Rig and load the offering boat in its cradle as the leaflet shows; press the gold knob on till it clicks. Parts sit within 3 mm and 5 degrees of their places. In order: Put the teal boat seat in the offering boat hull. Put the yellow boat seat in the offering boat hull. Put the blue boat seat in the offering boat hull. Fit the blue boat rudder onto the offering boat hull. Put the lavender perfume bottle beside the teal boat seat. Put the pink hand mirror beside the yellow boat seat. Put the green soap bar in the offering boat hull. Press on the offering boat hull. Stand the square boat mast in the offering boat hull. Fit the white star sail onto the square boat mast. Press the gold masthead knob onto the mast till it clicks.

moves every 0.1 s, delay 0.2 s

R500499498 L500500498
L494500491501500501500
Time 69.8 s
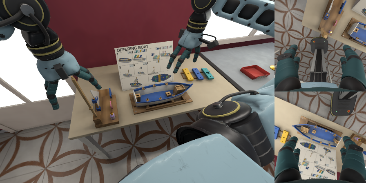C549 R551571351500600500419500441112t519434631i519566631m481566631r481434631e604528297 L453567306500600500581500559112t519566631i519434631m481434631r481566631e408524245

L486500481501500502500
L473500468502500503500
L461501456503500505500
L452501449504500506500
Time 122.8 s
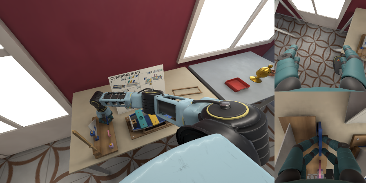C549 R450674333502600494595500532005t519490632i519511632m481510632r481488632e519595316 L360566235463589528578513561112t519566631i519434631m481434631r481566631e399554156

Rt500523486i500465476m500466476r500534477
R501497499t500524485i500464474m500465473r500536474e499496503
R501485499t500523486i500465475r500535475
R502470500500499501500m500466474
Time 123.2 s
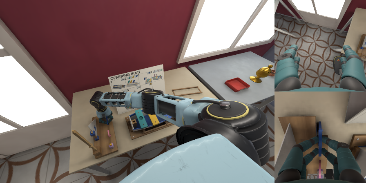C549 R450674333502600494595500532001t519492630i519509631m481508631r481490631e519595316 L360566236463589528578513561112t519566631i519434631m481434631r481566631e399554156

R505456500500492501500
R509448500500483502500
R517447499500471502500
R525450498501462503500
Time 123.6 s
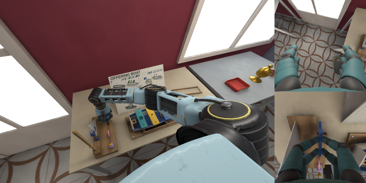C549 R450664333501600495593501536001t519492630i519509631m481508631r481490631e522592319 L360566235463589528578513561112t519566631i519434631m481434631r481566631e399554156

R534457496501456502500e539482522
R541464493501454502500
R548471492501453502500
R552478490501453501500
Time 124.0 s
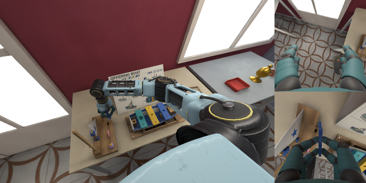C549 R458649333500600497571502570001t519492630i519509631m481508631r481490631e532588326 L360566235463589528578513561112t519566631i519434631m481434631r481566631e399554156

R555487489501453501500
R557496489501453500500
R555507489501453500500
R551518489501454499500
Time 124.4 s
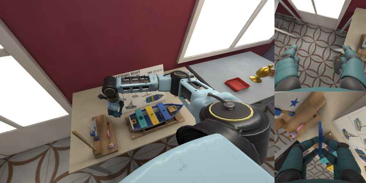C549 R474642330499600499527501596001t519492630i519509631m481508631r481490631e549583331 L359566235463589528578513561112t519566631i519434631m481434631r481566631e398554156

R539527491501461499500
R527532494500469499500e517499496
R515529497500481499500
R507524499
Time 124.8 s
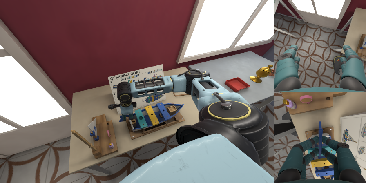C549 R488648327499600500479500598001t519492630i519509631m481508631r481490631e563580330 L359566236463589528578513561112t519566631i519434631m481434631r481566631e398554156

R503515499
hold
R502503499
Rt500522488
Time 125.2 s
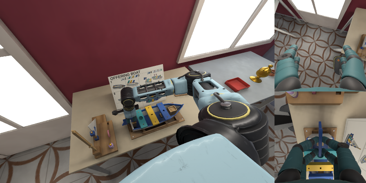C549 R491655326500600500467500594001t519492630i519509631m481508631r481490631e565581329 L359566236463589528578513561112t519566631i519434631m481434631r481566631e398554156

hold
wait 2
R501500500502499498500
R502502500505497494500
R503503499507496490500
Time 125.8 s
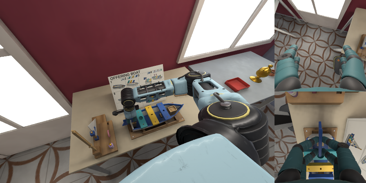C549 R491656326500600500467500594001t519492630i519509631m481508631r481490631e565581329 L359566236463589528578513561112t519566631i519434631m481434631r481566631e398554156

R503503499508496489500
R503503499507497491500
R502504500
R501504500
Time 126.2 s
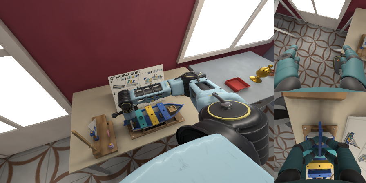C549 R491657326509599506464497593001t519492630i519509631m481508631r481490631e561583329 L359566236463589528578513561112t519566631i519434631m481434631r481566631e398554156

R500503499
R499502498
R498501498
R499501499499500502500
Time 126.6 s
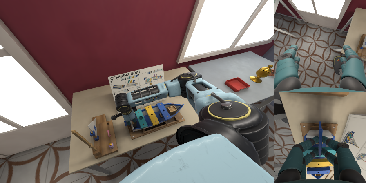C549 R492658327513599510462495592001t519492630i519509631m481508631r481490631e558584329 L359566236463589528578513561112t519566631i519434631m481434631r481566631e398554156

R502501500498500506500
R505502501496500509500
R507502502496500511500
R507503502496500510500
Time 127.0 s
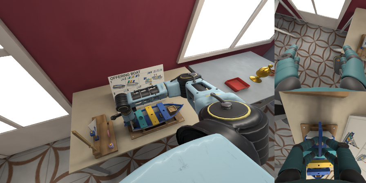C549 R491658326511599510462495593001t519492630i519509631m481508631r481490630e559584329 L359566236463589528578513561112t519566631i519434631m481434631r481566631e398554156

R505504501
R503506500
R502507500
R502507500
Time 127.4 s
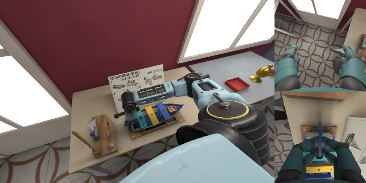C549 R493659327501600506463495593001t519492630i519509631m481508631r481490630e565582328 L359566236463589528578513561112t519566631i519434631m481434631r481566631e398554156

R502507500
R502507500
R502508500
R501508499
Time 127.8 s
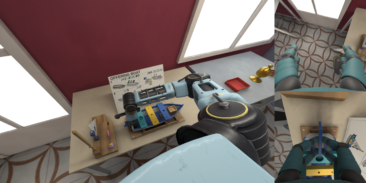C549 R493662327500600505463495593001t519492630i519509631m481508631r481490630e566583328 L359566236463589528578513561112t519566631i519434631m481434631r481566631e398554156

R501508499
R501507500
R502508500
R502500500
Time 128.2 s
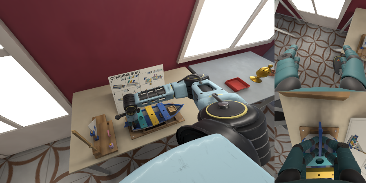C549 R493664327500600505463495593001t519492630i519509631m481508631r481490630e565584328 L359566236463589528578513561112t519566631i519434631m481434631r481566631e398554156

hold
Rt500523486r500534476
hold
hold
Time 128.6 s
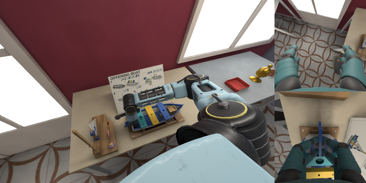C549 R493664327500600505463495593001t519492630i519509631m481508631r481491630e565584328 L359566236463589528578513561112t519566631i519434631m481434631r481566631e398554157

hold
Rt500513493i500479488m500479488r500521489
Rt500501499i500498499m500498499r500502499
Rt500498500i500502500m500502500r500498500
